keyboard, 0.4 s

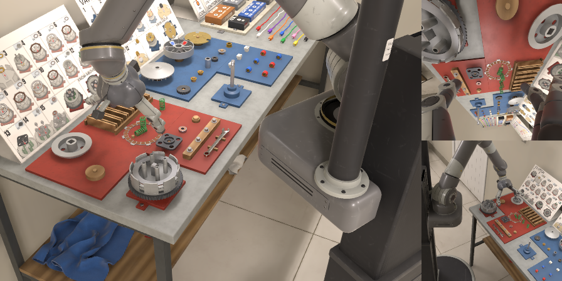R -189 717 1031, 11 90 42, -84 -14 52, 129, tips 0 -78 176, 30 123 159, 0 74 178, -30 122 160. Base. Camera 862, 0 61 79, 100 -1 0

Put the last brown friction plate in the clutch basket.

> a4 f3 w20 e3 j1 x14 thumb 0 6 -1 middle 0 -5 0
